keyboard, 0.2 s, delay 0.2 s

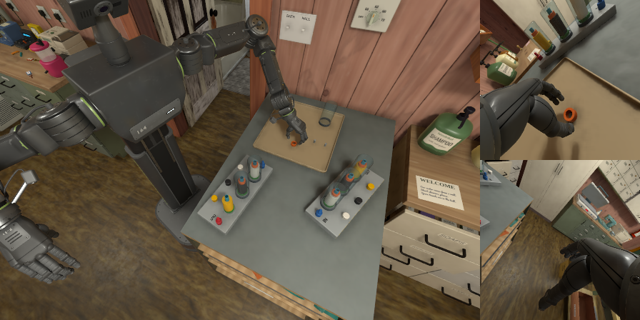R -401 477 111, 0 100 0, 75 0 -67, 81, tips 13 -10 103, 18 89 104, 3 90 105, -11 90 102, -24 88 86. L 217 751 640, -1 100 0, -85 0 53, 44, tips 12 -11 104, 20 -67 105, 5 -68 105, -8 -34 55, -18 -33 49. Base. Camera 1651, -3 81 58, 100 4 0

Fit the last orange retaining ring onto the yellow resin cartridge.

L> f3 x1 thumb 0 -2 0 index 0 2 0 middle 0 1 0
